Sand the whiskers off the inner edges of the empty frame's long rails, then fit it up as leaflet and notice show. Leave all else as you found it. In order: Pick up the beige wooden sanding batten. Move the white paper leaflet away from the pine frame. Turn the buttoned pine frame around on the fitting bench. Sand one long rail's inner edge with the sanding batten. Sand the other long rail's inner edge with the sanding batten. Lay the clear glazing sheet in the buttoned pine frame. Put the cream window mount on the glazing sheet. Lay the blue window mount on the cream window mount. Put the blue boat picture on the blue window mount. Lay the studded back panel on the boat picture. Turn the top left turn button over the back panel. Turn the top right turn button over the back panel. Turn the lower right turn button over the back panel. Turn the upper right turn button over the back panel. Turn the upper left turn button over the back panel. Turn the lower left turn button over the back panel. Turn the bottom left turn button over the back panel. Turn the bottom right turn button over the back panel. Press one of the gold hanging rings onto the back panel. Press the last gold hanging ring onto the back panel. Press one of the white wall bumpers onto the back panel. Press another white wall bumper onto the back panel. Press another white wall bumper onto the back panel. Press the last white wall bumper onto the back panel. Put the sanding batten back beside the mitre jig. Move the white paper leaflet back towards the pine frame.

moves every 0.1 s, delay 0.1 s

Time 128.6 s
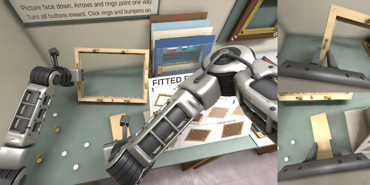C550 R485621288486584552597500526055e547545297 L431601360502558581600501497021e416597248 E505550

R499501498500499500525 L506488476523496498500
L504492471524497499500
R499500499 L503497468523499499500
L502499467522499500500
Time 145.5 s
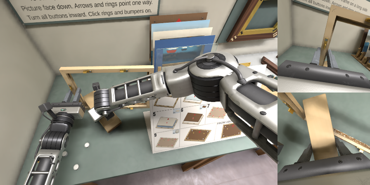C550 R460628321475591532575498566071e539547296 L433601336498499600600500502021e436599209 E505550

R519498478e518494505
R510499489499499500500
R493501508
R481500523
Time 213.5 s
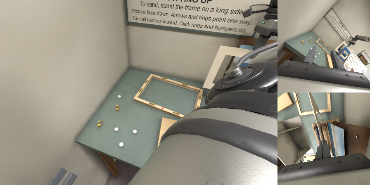C546 R614567363496598482534518592000e595503305 L453598268538500593577445469049e475598158 E453546

R443500520
R443500521
R443500521
R443500521
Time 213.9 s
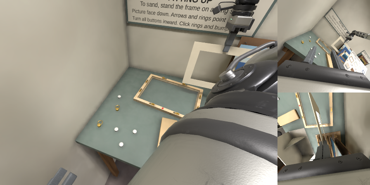C546 R586567373496598482534518592000e590502312 L453598268538500593577445469049e475598158 E453546

R443499520501500500500
R444499518504501498500
R447498515509502496500
R450496511516502492500
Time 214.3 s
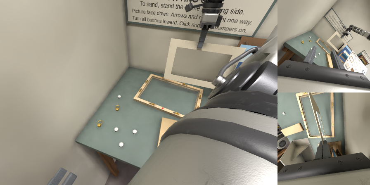C546 R562567381500599488536511593000e584504319 L453598267538500593577445469049e475598158 E453546

R454496508522503489500
R456500506526504487500
R460507505527504487500e480477501
R468519499524504488500
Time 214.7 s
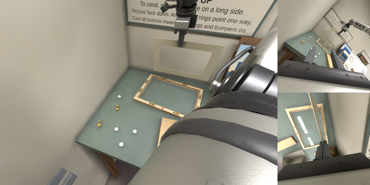C546 R545567384517597518539476589000e580496318 L453598268538500593577445469049e475598158 E453546

R477529491521503490500
R485531479517502493500
R490528470514502494500
R493526466513503494500
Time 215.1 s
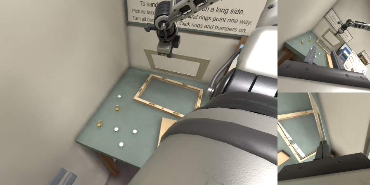C546 R536579378531584544536447577000e569490321 L453598268538500593577445469049e475598158 E453546

R492525467512502494500
R493520473510502496500
R496514481507502498500
R498507491503501499500
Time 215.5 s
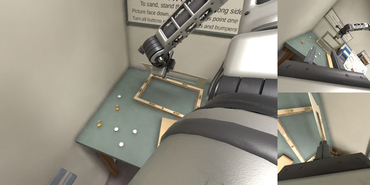C546 R533589364539573556533432565000e558493329 L453598268538500593577445469049e475598158 E453546

hold
R500500500
hold
R501500500
R501503501
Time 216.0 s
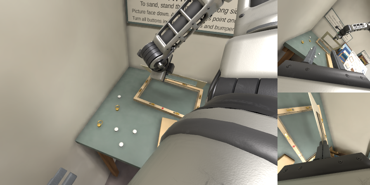C546 R533589363539572557533431565000e557494330 L453598268538500593577445468049e475598158 E453546

R502507502
R502511504
R502514505500500499500
R502513505
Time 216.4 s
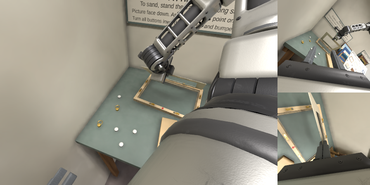C546 R534593365540572557533431565000e557496331 L453598268538500593577445468049e475598158 E453546

R502511504
R501507502
R500504502500500501500
R499502502500499501500
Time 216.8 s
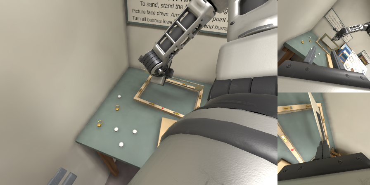C546 R534597366540572557533431565000e556500333 L453598268538500593577445468049e475598158 E453546

R500501502500499501500
R502501501500499501500
R504502500501498501500
R506503500501498502500
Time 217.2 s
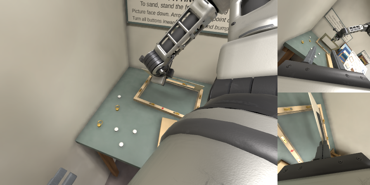C546 R535598367537572558533431564000e558500333 L453598268538500593577445468049e475598158 E453546

R506503500500498502500
R504502499
R503502498500499501511
R500507495497499503500
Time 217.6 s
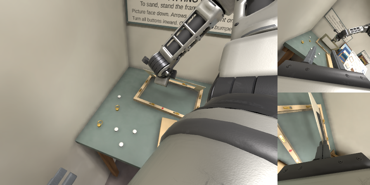C546 R537598367534572560533431565000e560500332 L453598268538500593577445468049e475598158 E453546

R497513491492500505522
R494522486486500507500
R492530482482499509506
R491536481482499510500e509516503
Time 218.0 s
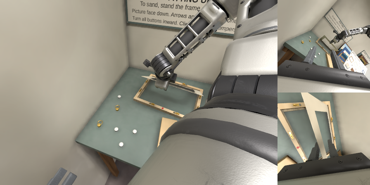C546 R535608361525585546539448576033e565504332 L453598268538500593577445468049e475598158 E453546

R491537483484500510500e507520505
R493536487487500507500e506524506
R495533490491500505500e504525506
R496527492494500504500
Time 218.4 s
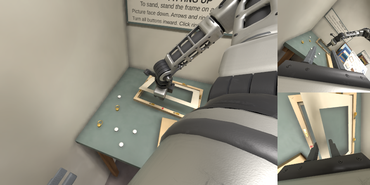C546 R532621355516594529543467584033e567511334 L453598268538500593577445469049e475598158 E453546

R496520492496499503500
R495508491
R495496491
R495481491
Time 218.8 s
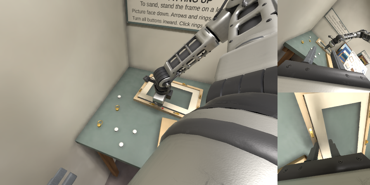C546 R530628351513596525543472586033e567518335 L453598267538500593577445469049e475598158 E453546

R497469493500501500500
R502462499500503498500e500465490
R509461507499505496500e494459488
R522461522498510493500e493460486
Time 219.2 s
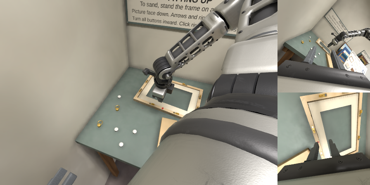C546 R530615350515596524545472584033e569509332 L453598268538500593577445468049e475598158 E453546

R534461536498516490497
R541460545498519488500
R544460548498520487500
R545459546498520488500
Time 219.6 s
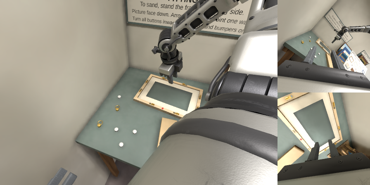C546 R544597366533593516559466573030e567496327 L453598268538500593577445468049e475598158 E453546

R546460540496518489500
R549461527493512492500
R553462512490505496500
R558462496487498500500
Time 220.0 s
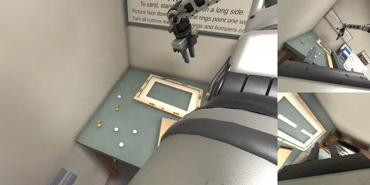C546 R565580380547588499570463562030e567495326 L453598267538500593577445469049e475598158 E453546

R560463483485493504500
R561464476483490506500
R562464474483489507500
R562467474483489508500
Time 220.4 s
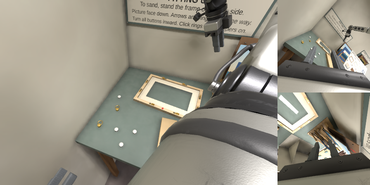C546 R594562372541589482563487576030e579491314 L453598268538500593577445468049e475598158 E453546

R560473474485489509500
R556488474490489514500
R552504473495490519500
R548520472500490524500
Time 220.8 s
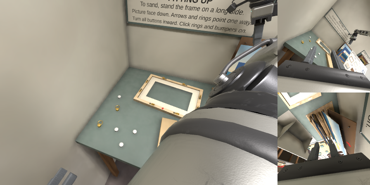C546 R616556362528592473552509585030e586492307 L453598268538500593577445468049e475598158 E453546

R542530473504491527500
R533528478505493523500
R523520485504495516500
R511511493502497508500
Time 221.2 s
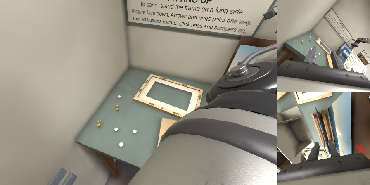C546 R632567351496598480537520591030e597504300 L453598268538500593577445468049e475598158 E453546

hold
hold
R500499500
hold
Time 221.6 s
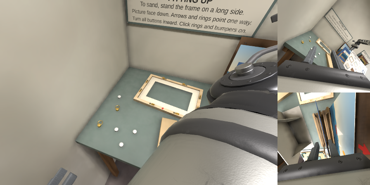C546 R634568350492598481534521592030e599508300 L453598268538500593577445468049e475598158 E453546

hold
R500504499
R500509498
R499516496
R499521496500500501500
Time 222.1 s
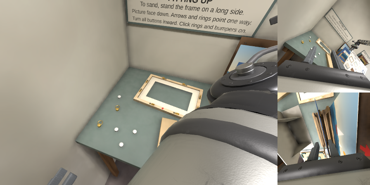C546 R634571349493598481535521592030e600508300 L453598268538500593577445468049e475598158 E453546

R499520496
R499515498500500500495
R499507499
R499502499499500500487
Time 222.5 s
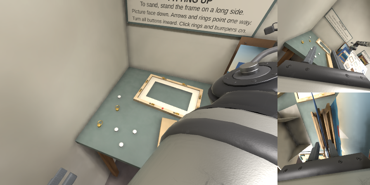C546 R633578348492598481534521592025e601510298 L453598268538500593577445468049e475598158 E453546

hold
R500500500499500500492
hold
R500499500500500500495
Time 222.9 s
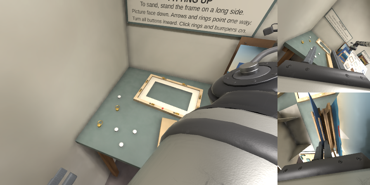C546 R633579348492597479534522591005e601510299 L453598268538500593577445468049e475598158 E453546

hold
R500499500500500500500
R500496500
R499493500501500500500
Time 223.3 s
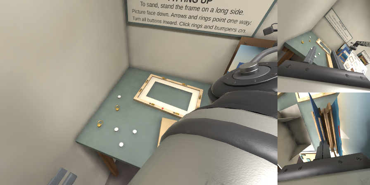C546 R633578348492597479534523591000e601510299 L453598268538500593577445468049e475598158 E453546

R494489500502500499500
R485487502502500499500
R468490509502500500500
R453496515501500500500
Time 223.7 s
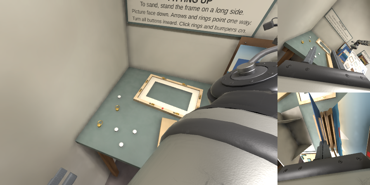C546 R628574348493598481534520592000e600506296 L453598268538500593577445468049e475598158 E453546

R446499518501500500500
R444499519501500500500
R443499519501500500500
R443500519501500500500
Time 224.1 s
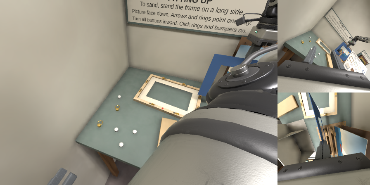C546 R602573357493598483534518592000e597500298 L453598268538500593577445468049e475598158 E453546

R443500519501500500500
R444500519501500500500
R444500519501500500500
R443500518502500500500e491511522
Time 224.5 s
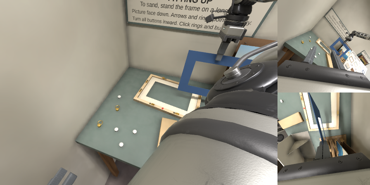C546 R578573366494599484534517592000e593500306 L453598268538500593577445469049e475598158 E453546

R444501517503500499500
R445502516505501498500
R447505510512503494500
R451508503519504490500
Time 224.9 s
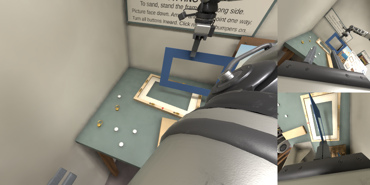C546 R557573372497599490536510593000e590504313 L453598267538500593577445469049e475598158 E453546

R458506499524505487500
R467506499525505487500e486487507
R475512500525505487500e484494513
R482518501523504488500e483502518
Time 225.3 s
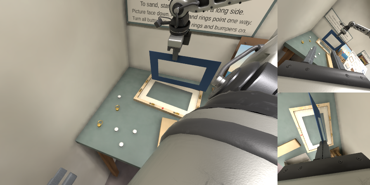C546 R539578372520594528540466585000e582499318 L453598268538500593577445468049e475598158 E453546

R487517501518503492500e484507518
R492512501512503495500
R496506501506502497500
R499502500
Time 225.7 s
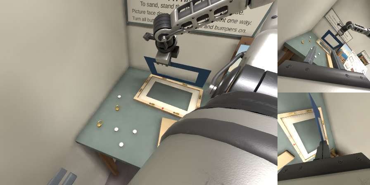C546 R535584372530584544538447575000e577502324 L453598268538500593577445469049e475598158 E453546

hold
hold
R501503501
R502507501
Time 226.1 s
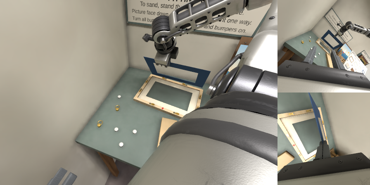C546 R535584372530584544538447575000e577502324 L453598268538500593577445468049e475598158 E453546

R502511502
R502514503
R502513504
R502510504
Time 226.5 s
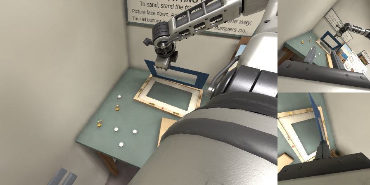C546 R536589373530584544538447575000e577506326 L453598268538500593577445469049e475598158 E453546

R501506503
R500504502501500501500
R499502501
R499501501501499501500
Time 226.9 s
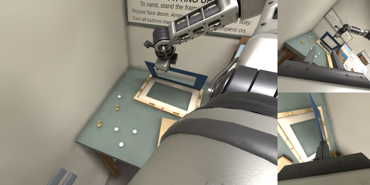C546 R536591374530584545539446575000e577507326 L453598268538500593577445468049e475598158 E453546

R502501500
R504502500501498502500
R505502499
R505502499501499502500
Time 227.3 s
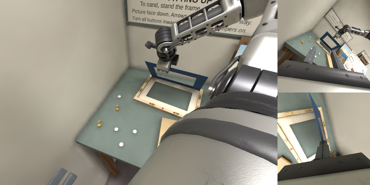C546 R537592374526584547538446575000e578506325 L453598268538500593577445468049e475598158 E453546

R504502500501499502500
R503502499500499501510
R500505495498499501509
R496510490496500502518
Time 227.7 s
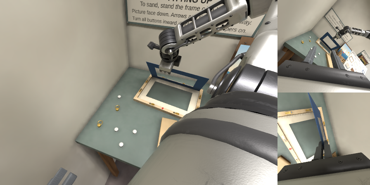C546 R538593374524585547538447575010e579505324 L453598268538500593577445468049e475598158 E453546

R492518482494500503500
R489525476492500504508
R488532475491500505500
R489535477491500505503
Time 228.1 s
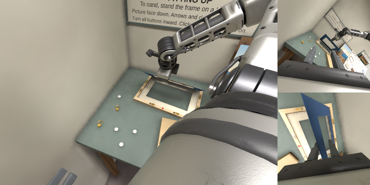C546 R535602366520590539541456580031e580509325 L453598268538500593577445468049e475598158 E453546

R491536481492500504500
R492534484493500503500
R494533488495500502500
R495531490497500502500
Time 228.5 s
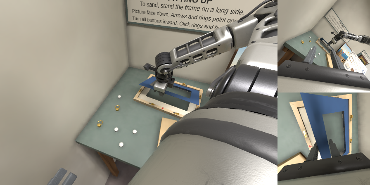C546 R531617358515595528543468584034e582524327 L453598268538500593577445469049e475598158 E453546

R496528492498500501500
R496523492498500501500
R495514491498500501500
R495503490
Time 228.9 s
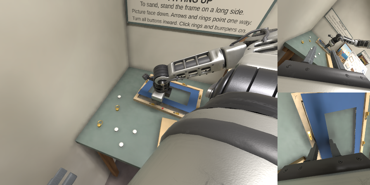C546 R529628354513596526544471585036e584541325 L453598268538500593577445468049e475598158 E453546

R495487490
R496473492
R500464495499501498500
R507460498497502496500
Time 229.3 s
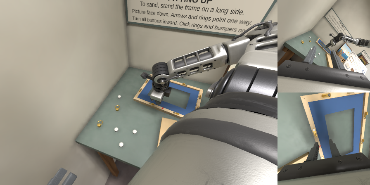C546 R527618350514596524544472585034e583533327 L453598268538500593577445468049e475598158 E453546

R523457506494504490500
R539455514490505483505
R551453520488507479500
R558451522487508478505
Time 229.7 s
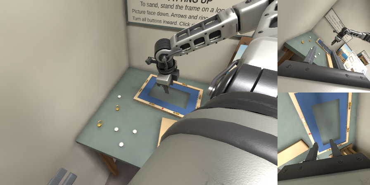C546 R539602354532594513544473586039e580515327 L453598268538500593577445468049e475598158 E453546

R561452520486506482500
R562454517487503488507
R563456514489501495500
R564458511490499500508
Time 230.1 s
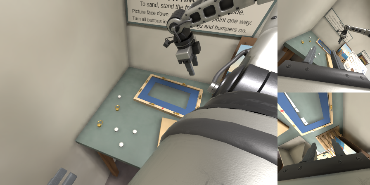C546 R565581362552585493545480587051e579500321 L453598267538500593577445468049e475598158 E453546

R564461509490498504500
R564462508491497505509
R564464507492496507500
R564467504494496509514
